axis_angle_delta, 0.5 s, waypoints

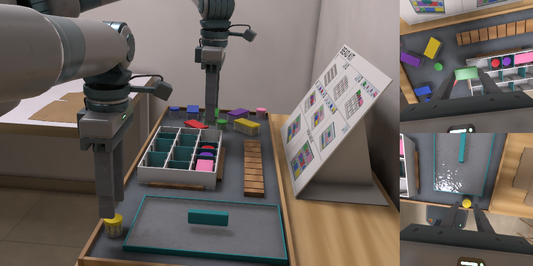R 431 -184 857, 0 0 -100, 5 -100 0, 45. L 542 258 890, 0 1 -100, 2 -100 -1, 69. Camera 657 -803 1228, -12 93 -35, 99 15 4

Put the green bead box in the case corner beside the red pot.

right position: 0.0 0.0 0.0; rotation: 0.99 -0.12 -0.11 0.1
left position: 0.4 -4.9 -0.8; rotation: -0.32 -0.02 0.95 1.6; gripper: 5.9
